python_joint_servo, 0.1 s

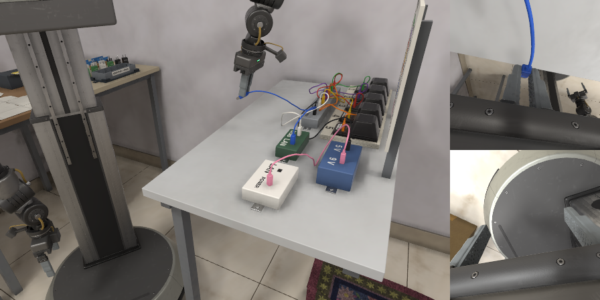R joints 2 0 -114 19 -2 -18 31, 55 -171 453, 0 0 -100, -99 11 -1, 110. L joints 31 97 -72 127 -59 -7 -30, 170 508 944, -19 -12 -98, 55 -83 -1, 13. Torso joints 859. Base. Camera 958 64 1239, -79 37 -48, 44 90 -4
right.servo_j([0.043, 0.004, -1.998, 0.333, -0.037, -0.318, 0.549])
right.gripper.move(0.110)
left.servo_j([0.536, 1.702, -1.258, 2.220, -1.028, -0.122, -0.527])
left.gripper.move(0.013)
torso.move(0.859)
base.move(0.000, 0.000, 0.000)

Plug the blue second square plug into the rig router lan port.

right.servo_j([0.044, 0.005, -1.998, 0.336, -0.037, -0.319, 0.549])
left.servo_j([0.584, 1.616, -1.169, 2.336, -1.109, -0.341, -0.342])
left.gripper.move(0.000)
